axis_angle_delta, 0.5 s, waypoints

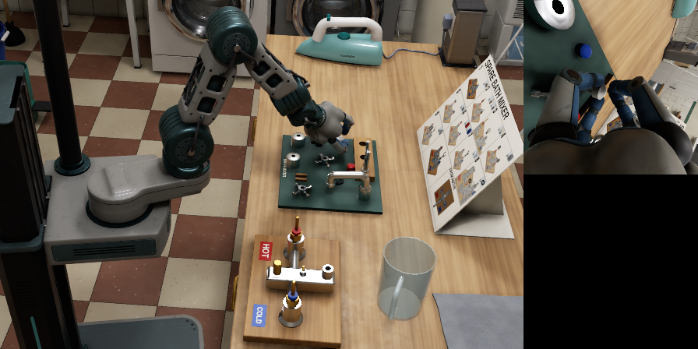R 637 229 75, 56 49 -67, 80 -13 58, 17, tips 0 -28 157, 10 0 157, 0 8 158, -30 0 157. Base. Camera 187 -1316 1221, 12 77 -63, 99 -13 3

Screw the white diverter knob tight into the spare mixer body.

position: 0.2 -0.5 -1.2; rotation: 0.88 -0.40 -0.25 17.4; gripper: 0.2; thumb: 0.0 0.9 -0.3; index: -1.6 0.0 -0.9; middle: 0.0 -1.6 -1.0; ring: 1.5 0.0 -0.6
base: 0.0 0.0 0.0
